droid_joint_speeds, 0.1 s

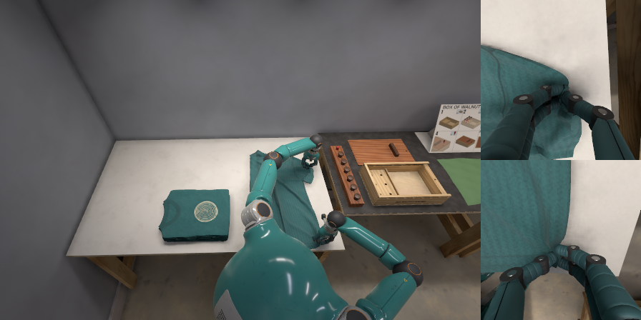R joints 102 28 -74 111 -100 91 -49, 359 51 16, 1 1 -100, 89 -46 0, 0, tips 0 -14 143, 12 -1 145, -12 1 145. L joints 91 63 -63 51 -96 83 -40, 646 431 19, 6 4 -100, 66 -75 1, 0, tips 0 8 145, 12 -4 146, -12 -4 146. Torso joints 403. Base. Camera -247 -117 1201, 37 53 -76, 82 -58 -1

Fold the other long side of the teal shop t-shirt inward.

[0.01, 0.08, 0.05, 0.10, 0.04, 0.03, 0.11, 1.00, 0.000, 0.000, 0.000, 0.000, 0.000, 0.000, 0.000, 0.000, 0.000, 0.02, 0.11, -0.02, 0.32, -0.13, -0.08, 0.34, 1.00, 0.000, 0.000, 0.000, 0.000, 0.000, 0.000, 0.000, 0.000, 0.000, 0.001, 0.000, 0.000, 0.00]
